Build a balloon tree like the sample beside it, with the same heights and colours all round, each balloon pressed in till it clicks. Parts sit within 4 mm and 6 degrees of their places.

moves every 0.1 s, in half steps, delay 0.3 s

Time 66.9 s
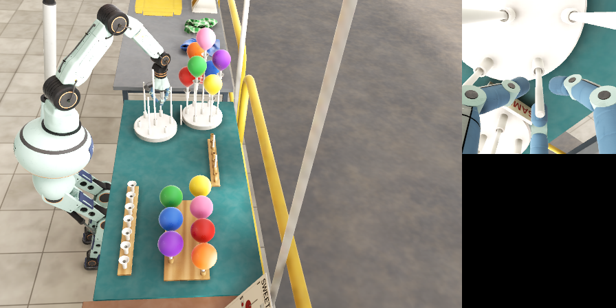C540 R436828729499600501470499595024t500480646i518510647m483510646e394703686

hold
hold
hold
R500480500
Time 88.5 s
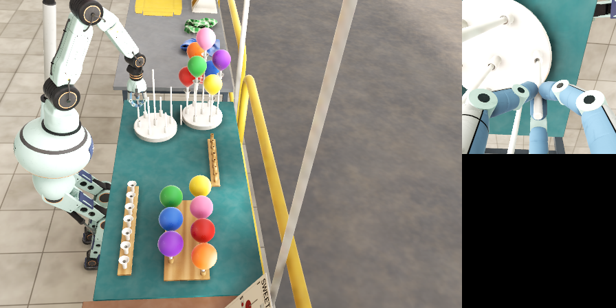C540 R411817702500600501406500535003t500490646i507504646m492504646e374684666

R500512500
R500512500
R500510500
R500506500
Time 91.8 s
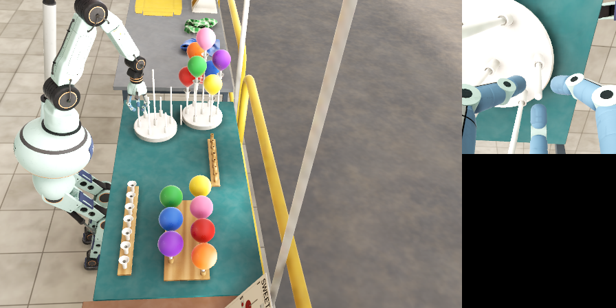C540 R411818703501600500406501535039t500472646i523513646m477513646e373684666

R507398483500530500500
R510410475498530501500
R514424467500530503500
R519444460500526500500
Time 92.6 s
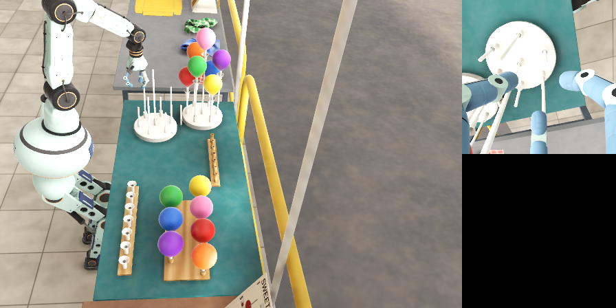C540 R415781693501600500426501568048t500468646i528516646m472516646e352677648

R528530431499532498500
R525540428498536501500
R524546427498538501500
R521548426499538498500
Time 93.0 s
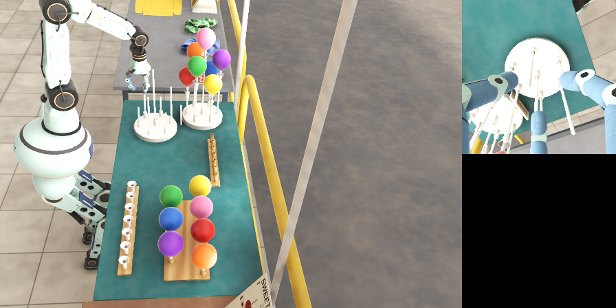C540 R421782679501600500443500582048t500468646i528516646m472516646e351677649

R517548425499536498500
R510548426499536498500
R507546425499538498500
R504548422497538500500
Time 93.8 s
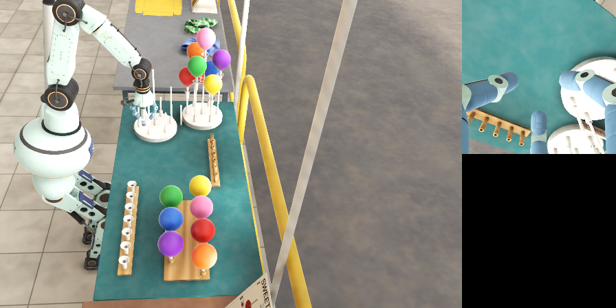C540 R427803646500600500496500600048t500468646i528516646m472516646e366680650

R492554414498538501500
R490554411500536500500
R488554410499536498500
R484556408497536500500
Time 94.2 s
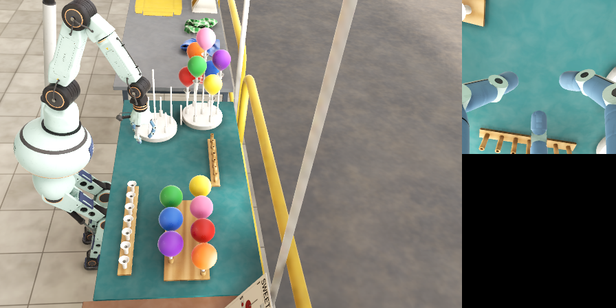C540 R427814627501600500526500597048t500468646i528516646m472516646e377684644

R484556411497532500500
R485552418497528500500
R486544428498522501500
R490532445500514500500
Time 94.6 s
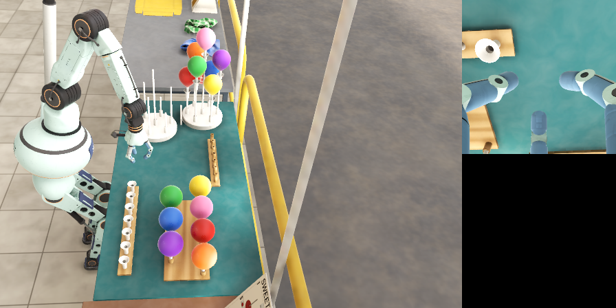C540 R424826607500600500551499586048t500468646i528516646m472516646e388690632

R494522466499510498500
R496510483
R499502496
hold
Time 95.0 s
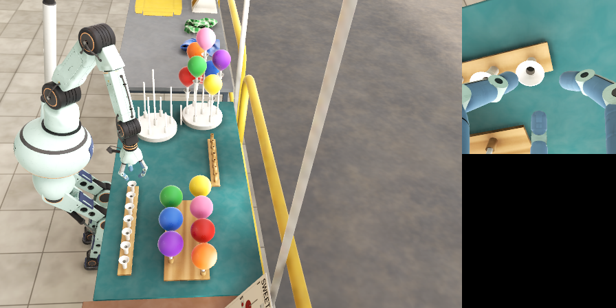C540 R421835593501600501563499578048t500468646i528516646m472516646e393696622

hold
R498518504
R497538505498502501500
R500552503
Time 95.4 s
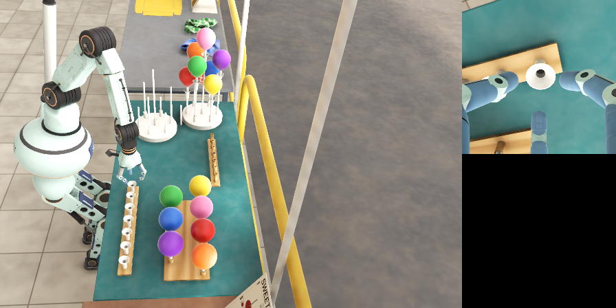C540 R421836592501600500564500577048t500468646i528516646m472516646e393696622

R501556502t500503500i496498500m503498500
R500548500
R500534500t500503500i496498500m503498500
R500518500t500503500i496498500m503498500
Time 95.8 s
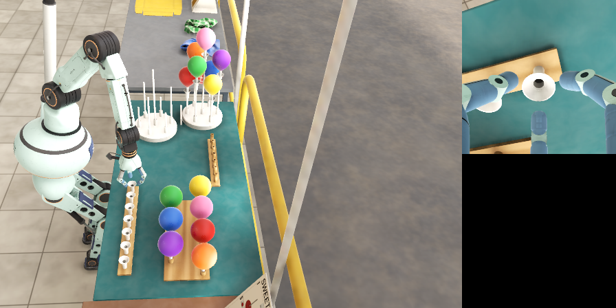C540 R420844592500600499565501576048t500468646i528516646m472516646e400703618

Rt500503500i496498500m503498500
Rt500503500i496498500m503498500
Rt500503500i496497500m503498500
Rt500503500i496497500m503498500
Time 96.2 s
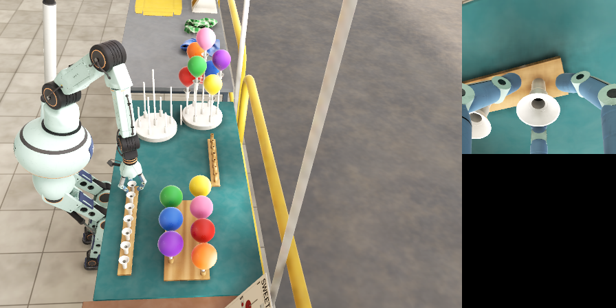C540 R420851592500600499565501576039t500472646i523513646m476514646e403706616

Rt500503500i496497500m503498500
Rt500503501i496498500m503498501
Rt500503501i496498500m504498501
Rt500504500i496498500m504498500
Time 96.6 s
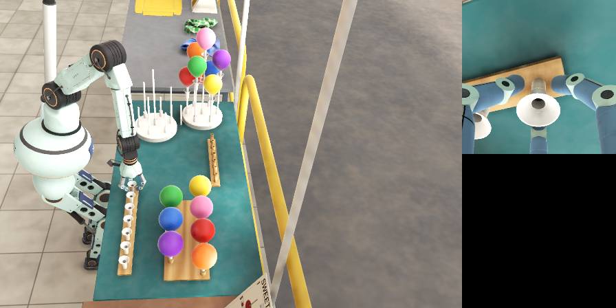C540 R420851592500600499565501576030t500476646i518510646m479512646e403706616

Rt500505500i496498500m505497500
Rt500505500i496498500m505497500
Rt500505500i496497500m505497500
Rt500503500i495497500m503499500
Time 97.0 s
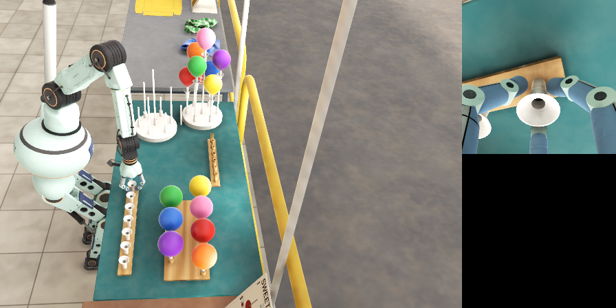C540 R420851592500600499565501576021t500480647i514508647m483510647e403706616

Rt500504498i494497497m506497497
Rt500508496i489494493m512493493
Rt500512494i485491490m516490490
R500496500m515491491
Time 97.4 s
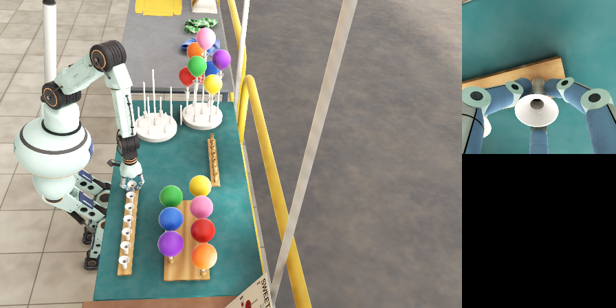C540 R420851592500600499565501576015t500483647i512507648m486508648e403706616

R500482500i487492492
R500462500t500510495
R498444501500502500500i487493492m513492492
R498432507500506500500
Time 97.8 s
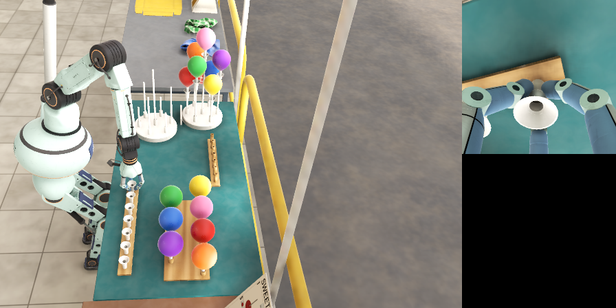C540 R420850592500600499564501576011t500485646i510506646m488507646e402705617

R499428520500510500500
R497430534501512502500
R496432551501516502500
R495436568500518500500
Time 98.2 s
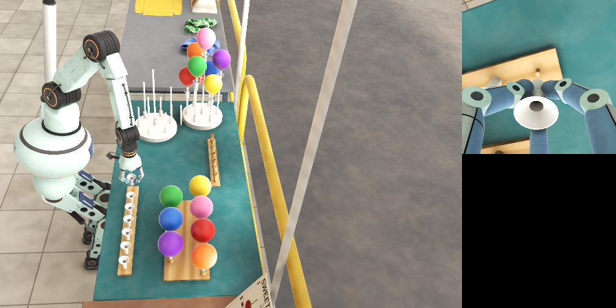C540 R420837594501600499567500574011t500485646i510506646m488507646e393695624

R494442582500520500500
R493448590503524500500
R493456596503526500500
R491460597503526500500
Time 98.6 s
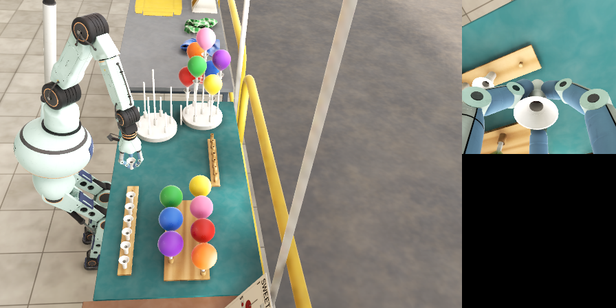C540 R419822606501600498576501565011t500485646i510506646m488507646e380685638

R493464599503528500500
R492468602501528502500
R492472602501528502500
R492476602503528500500
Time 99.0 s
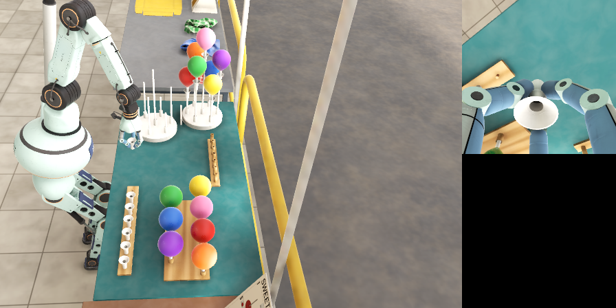C540 R417812627501600499587500549011t500485646i510506646m488507646e366680648

R492478604503528500500
R494478606503528500500
R495480607503528500500
R492484604503526500500
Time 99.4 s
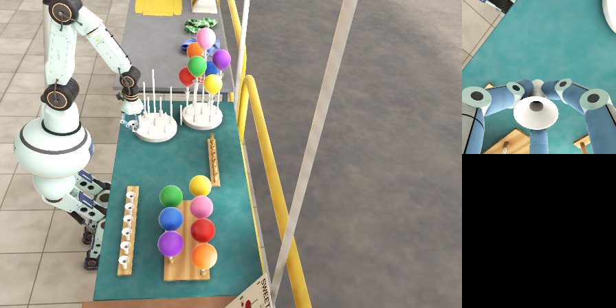C540 R416806650501600499596500529011t500485646i510506646m488507646e357678651

R492486607503526500500
R493490609503526500500
R493498609503522500500
R492506607503520500500
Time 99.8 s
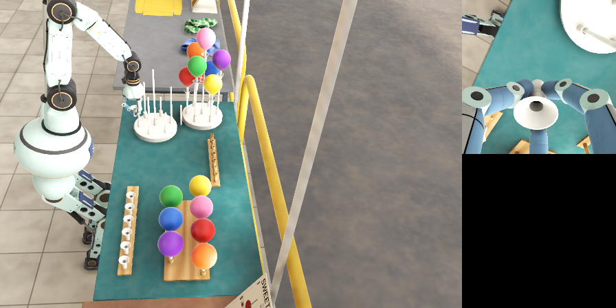C540 R414802673501600499600499509011t500485646i510506646m488507646e356678651

R493520587503516500500
R495532568503514500500
R498534541503510500500
R499532520503506500500
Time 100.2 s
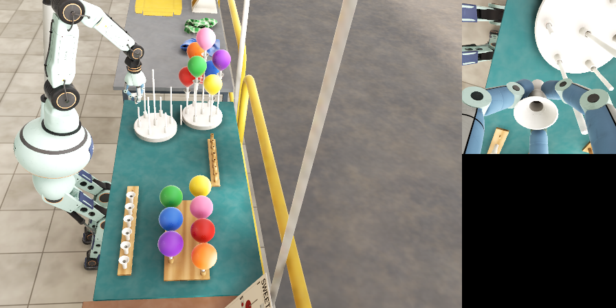C540 R412802696501600499600499493011t500485646i510506646m488507646e364680657

R499520508
hold
hold
hold
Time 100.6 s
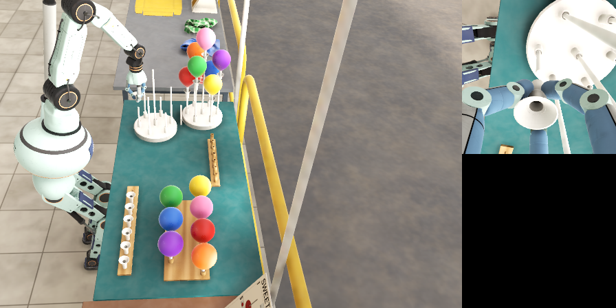C540 R411809703501600500599499486011t500485646i510506646m488507646e369682662

R500510497
R500522497
R500526497
R500524497
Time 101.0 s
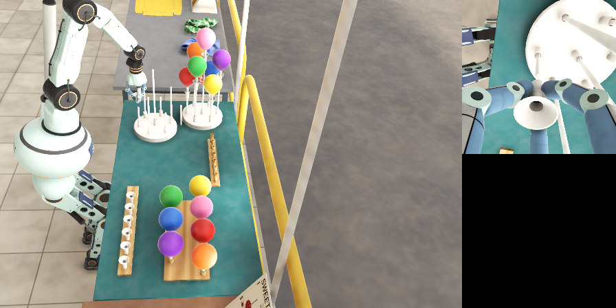C540 R411810703501600500599499486011t500485646i510506646m488507646e369682662

R502518499
R500514500i488492492
R500514500
R500512500
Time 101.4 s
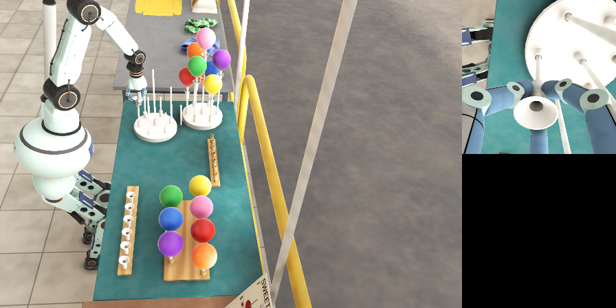C540 R411815703501600500599499486011t500485646i510506646m488507646e372684665

R500506500
R500502500
hold
hold
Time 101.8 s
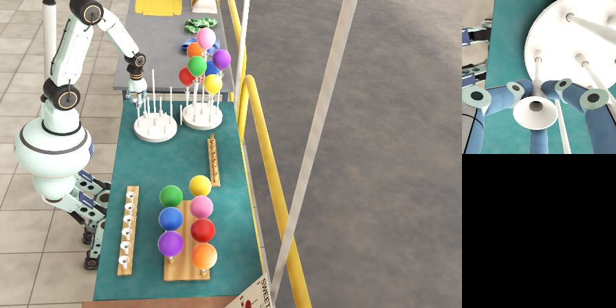C540 R411817703501600500599499486011t500485646i510505646m488506646e374685666

R501514502
R501524502
R501518502
hold
hold
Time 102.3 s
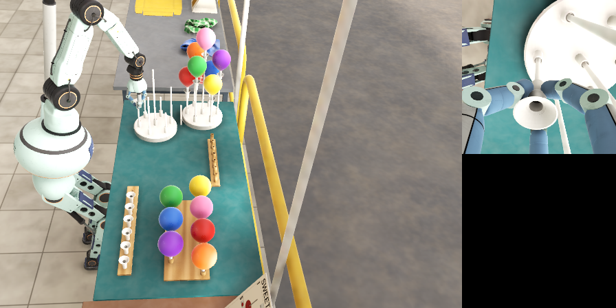C540 R412819703501600501599499486011t500485646i510505646m488506646e376686668

hold
Rt500506498i494496497m506496497
Rt500501500i499500500m501500500
Rt500498500i502501500m498501500
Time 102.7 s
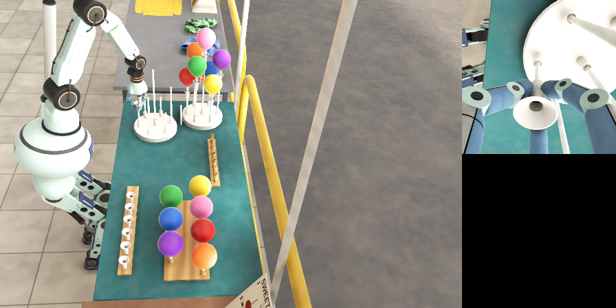C540 R412821703501600501599499486011t500485646i510505646m488506646e376686668

Rt500496500i503502500m497502500
Rt500489499i511506499m491505499
Rt500480500i520512500m482510500
Rt500485500i517510500m485509500
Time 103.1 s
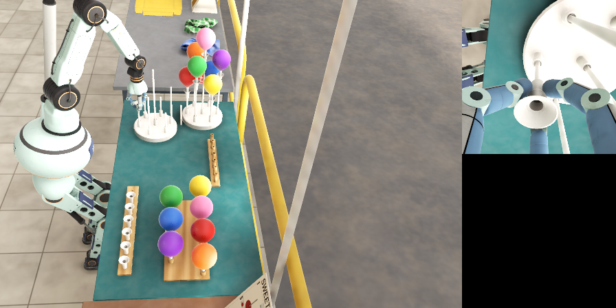C540 R412821703501600501599499486016t500482646i512507646m486508646e376686668

Ri511506501
Rt500499500m497502500
hold
hold
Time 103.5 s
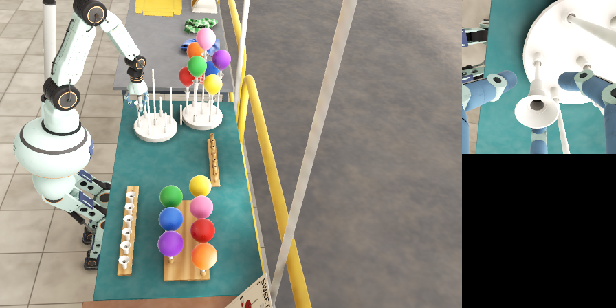C540 R412821703501600501599499486053t500465646i529517646m470517646e376686668

hold
R500480500
R500460500i499500500
R500446500t500502499i496498499m503499499
R500438497t500503500i497499500m503499500
R501432483498496501500t500502500i497499500
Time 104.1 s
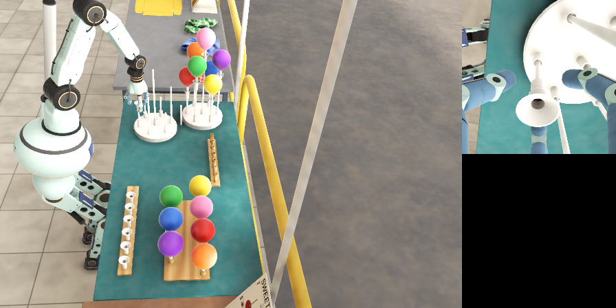C540 R412818703501600501599499486054t500465647i531517647m470517646e374684666

R503432466498494501500t500502500i498499500m502499500
R504444444500494500500i498498500
R505460427500492500500i501500500m500500501
R507476410498490501500
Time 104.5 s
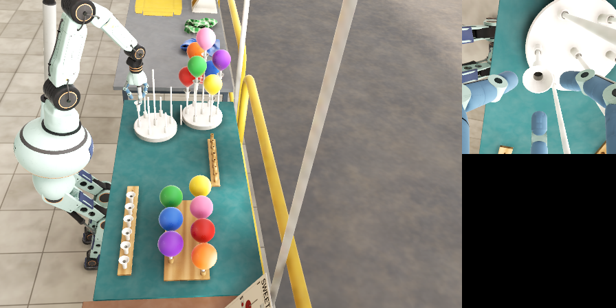C540 R412804701501600500599499488048t500468646i527516647m472516646e364680657

R509484400498490501500
R508494396498488501500t500500501
R509502394499488498500
R509508394497488500500
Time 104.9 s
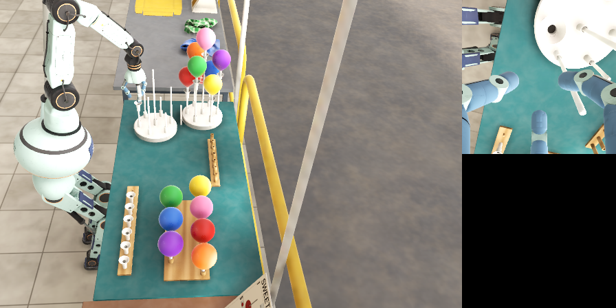C540 R413795683501600501600499494048t500468646i528516647m472516647e353678649

R509510394497486500500
R509514394497486500500
R509518394497486500500
R509520394497486500500
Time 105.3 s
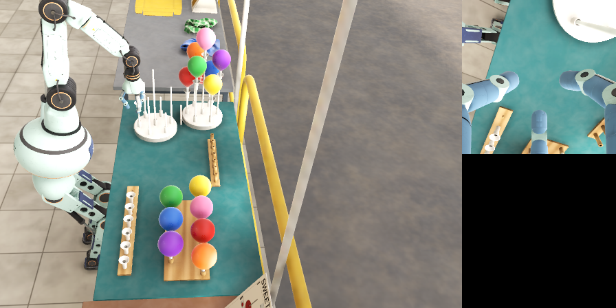C540 R415796660501600501600499504048t500468647i528516647m472516647e349677650

R509520394497486500500
R509524394497486500500
R509526397497486500500
R508528396497486500500
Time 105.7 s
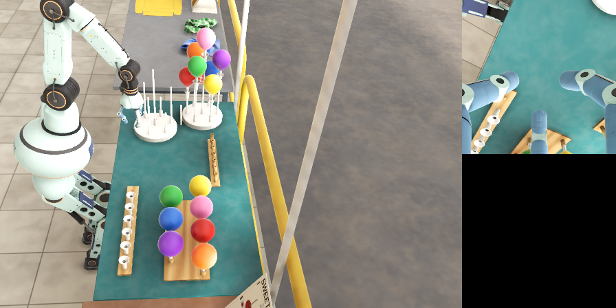C540 R417799637501600501599499515048t500468647i528516647m472516647e356678651

R509530397497488500500
R509536397497488500500
R509540400497486500500
R509546403497486500500
